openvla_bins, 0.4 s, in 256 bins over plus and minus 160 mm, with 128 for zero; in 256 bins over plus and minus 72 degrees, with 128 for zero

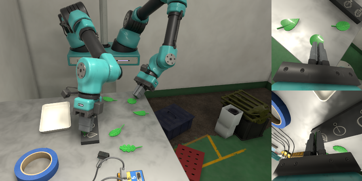R -167 122 671, -15 97 17, 26 -13 96, 5. L 6 19 915, -57 80 -19, -73 -38 57, 3. Camera 504, 5 -86 -51

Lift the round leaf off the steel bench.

128 128 128 128 128 128 59 128 128 128 128 128 128 0
